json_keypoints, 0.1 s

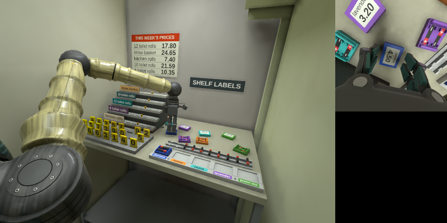R 600 -632 879, -1 0 -100, -93 36 1, 66. Camera -212 -368 1249, 92 -26 -30, -26 -96 4
{"arm": {"points": [601.0, -632.1, 998.9, 640.6, -647.3, 878.7, 560.1, -616.5, 879.2]}}

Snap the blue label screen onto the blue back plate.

{"arm": {"points": [600.3, -632.0, 985.4, 639.8, -647.4, 865.2, 559.4, -616.4, 865.7]}}
